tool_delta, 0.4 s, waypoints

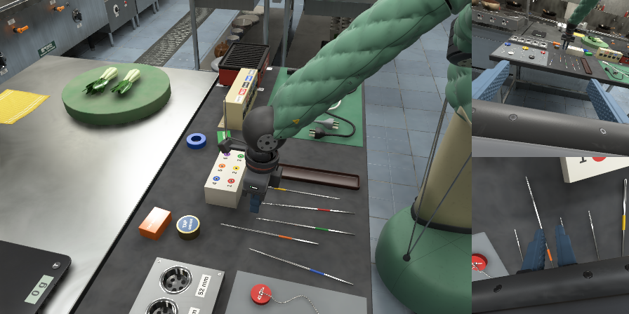R 37 604 572, -6 100 3, 28 -1 96, 16. L 812 354 224, -97 11 22, 23 1 97, 110. Camera 677, -1 63 77, 100 1 0

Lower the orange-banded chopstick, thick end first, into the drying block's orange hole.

R498487518501492498500 L500500500500500500500
